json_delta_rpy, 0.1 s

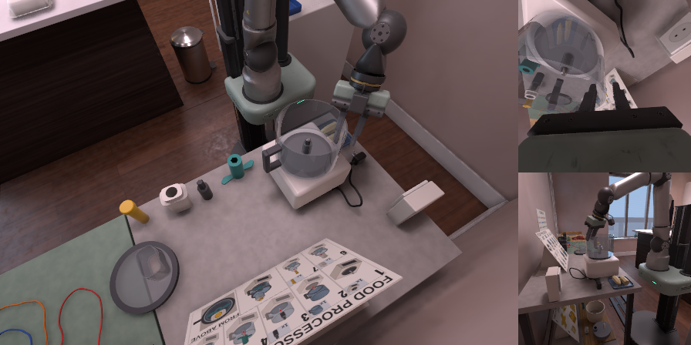R 498 -16 242, 29 -38 -88, 79 62 -1, 30. Base. Camera 735 -348 747, -45 19 -87, 48 88 -6

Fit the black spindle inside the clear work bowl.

{"arm": {"position": {"x": 0.6, "y": -2.1, "z": 14.0}, "rotation": {"roll": -0.3, "pitch": 0.6, "yaw": -1.0}, "grip": 0.41}}
